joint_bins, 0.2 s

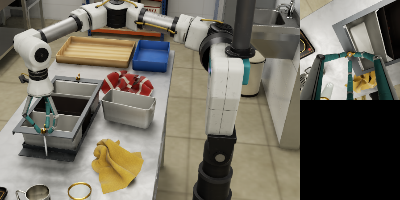R joints 102 15 -106 68 -76 82 16, 606 22 127, 0 0 -100, -82 -57 0, 26, tips 0 -20 200, 16 10 200, -16 10 200. Torso joints 367. Base. Camera 148 1100 926, 8 -85 -51, -99 -11 3

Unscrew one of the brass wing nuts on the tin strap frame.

127 129 131 129 125 129 84 38 128 128 128 128 128 128 128 128 128 128 128 128 128
